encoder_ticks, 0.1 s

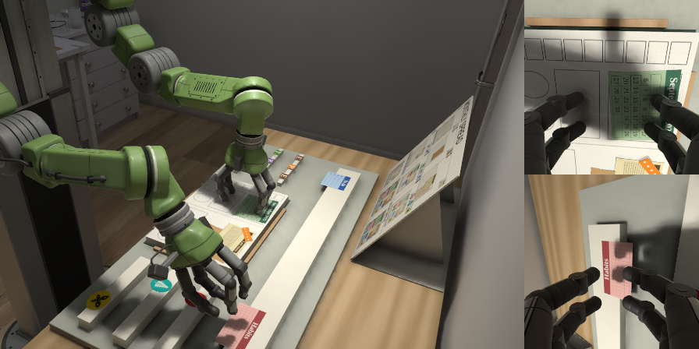R joints 3 -14 49 69 159 82 -27, 617 -217 88, 58 1 -82, -82 -1 -58, 23, tips 19 -20 146, 18 19 147, -18 20 147, -18 -20 147. L joints -13 -12 61 50 134 130 -33, 479 99 52, -6 -1 -100, 100 1 -6, 70, tips 19 49 146, 18 -37 146, -18 -37 146, -18 46 147. Torso joints 747. Base. Camera 868 -663 657, -35 77 -53, 90 43 5
2084,1889,2610,2830,3858,2979,1736,23,19,-20,146,18,19,147,-18,20,147,-18,-20,147,1899,1917,2741,2622,3578,3524,1673,70,19,49,146,18,-37,146,-18,-37,146,-18,46,147,747,0,0,2048

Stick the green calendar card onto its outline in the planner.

2084,1891,2609,2829,3858,2978,1736,24,19,-20,146,18,20,147,-18,19,147,-18,-20,147,1898,1919,2736,2620,3579,3521,1676,71,19,49,146,18,-38,146,-18,-37,146,-18,47,146,747,0,0,2048
